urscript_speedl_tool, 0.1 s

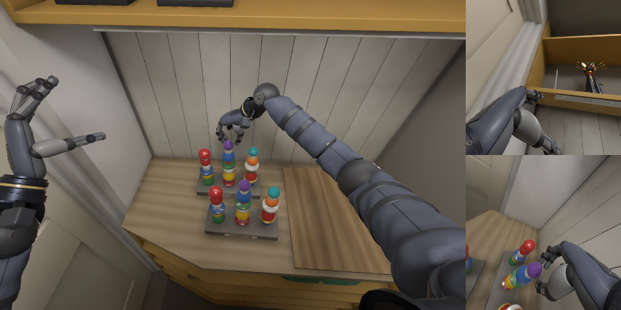R -8 511 541, 0 100 0, -90 0 43, 30, tips 11 25 124, 25 71 125, 6 69 124, -10 43 56, -22 41 51. L -293 234 327, 49 3 87, 48 82 -30, 96, tips 15 12 123, 21 -106 124, 4 -106 125, -13 -107 122, -28 -104 102. Camera 787, 0 73 68, 100 0 0

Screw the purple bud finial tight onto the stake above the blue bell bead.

speedl(in_tool([-0.100, -0.123, -0.091, 0.00, 0.00, 0.00]), a=5) # right
rq_move(147) # right
set_thumb([0.009, -0.036, 0.000]) # right
set_index([-0.005, 0.032, 0.000]) # right
set_middle([0.000, 0.032, 0.000]) # right
set_ring([0.002, -0.003, 0.017]) # right
set_little([0.000, 0.000, 0.000]) # right
speedl(in_tool([0.000, 0.000, 0.000, 0.00, 0.00, 0.00]), a=5) # left
rq_move(0) # left
set_thumb([0.000, 0.000, 0.000]) # left
set_index([0.000, 0.000, 0.000]) # left
set_middle([0.000, 0.000, 0.000]) # left
set_ring([0.000, 0.000, 0.000]) # left
set_little([0.000, 0.000, 0.000]) # left
